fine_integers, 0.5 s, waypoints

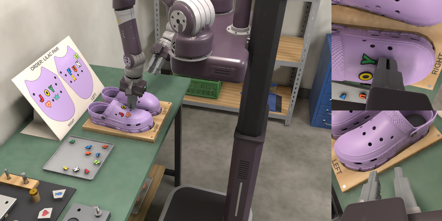R 327 -184 141, 28 65 -70, 94 -33 7, 24. L 327 56 112, 14 -6 -99, -99 -1 -14, 3. Base. Camera -174 1099 903, 26 -77 -58, -95 -31 -1
32684,-18377,14114,-20875,-15226,-9302,2400,32680,5606,11193,-21772,21735,-2172,319,0,0,0

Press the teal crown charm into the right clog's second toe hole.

32798,-18296,14111,-20893,-15231,-9261,2400,32878,5777,10153,-20435,20358,-1465,654,1,2,5
